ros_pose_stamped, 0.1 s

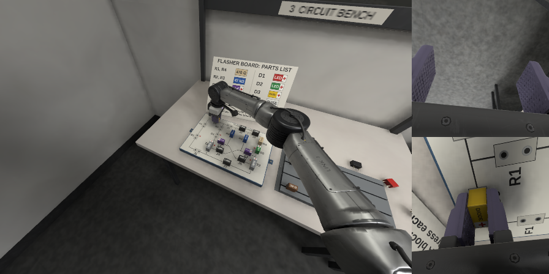R 700 -315 21, 0 0 -100, -62 79 0, 17. L 525 452 264, 0 0 -100, 64 -77 0, 94. Base. Head -25 52. Camera 228 -32 555, 56 -26 -79, -42 -91 0
right_pose: {position: {x: 0.7004, y: -0.3154, z: 0.0209}, orientation: {x: 0.327, y: -0.945, z: 0.000, w: 0.001}}
right_gripper: {position: 0.0172}
left_pose: {position: {x: 0.5255, y: 0.4522, z: 0.2636}, orientation: {x: -0.940, y: -0.341, z: -0.002, w: 0.000}}
left_gripper: {position: 0.0940}
base: {forward: 0.0000, left: 0.0000, turn_left: 0.000}
head: {pan: -0.435, tilt: 0.906}

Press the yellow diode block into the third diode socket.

right_pose: {position: {x: 0.7007, y: -0.3152, z: 0.0209}, orientation: {x: 0.327, y: -0.945, z: 0.000, w: 0.001}}
right_gripper: {position: 0.0326}
left_pose: {position: {x: 0.5257, y: 0.4522, z: 0.2642}, orientation: {x: -0.940, y: -0.341, z: -0.002, w: 0.000}}
base: {forward: 0.0000, left: 0.0001, turn_left: -0.001}
